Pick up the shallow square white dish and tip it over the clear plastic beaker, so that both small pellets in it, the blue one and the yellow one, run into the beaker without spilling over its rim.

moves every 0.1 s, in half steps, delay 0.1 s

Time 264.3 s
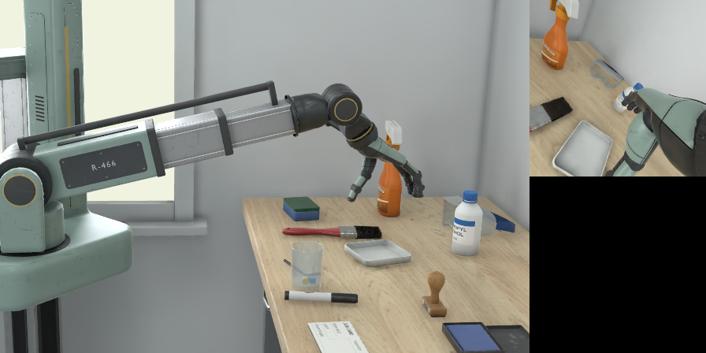C515 R564629692502600497593499537096t515475615i521619616m504619617r487619614e515584675

done
